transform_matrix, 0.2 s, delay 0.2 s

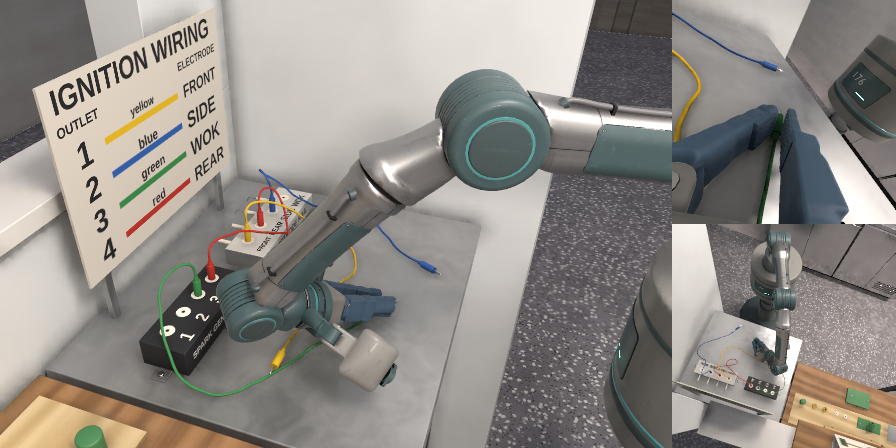R 512 158 879, -42 -81 -41, -91 39 15, 10. Camera 221 803 1499, 42 -72 -55, -86 -52 1
matrix: -0.043 -0.907 -0.418 0.512 -0.437 0.393 -0.809 0.158 0.899 0.148 -0.413 0.879; gripper: 0.010

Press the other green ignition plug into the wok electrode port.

matrix: -0.160 -0.857 -0.490 0.492 -0.577 0.484 -0.657 0.212 0.801 0.178 -0.572 0.941; gripper: 0.000
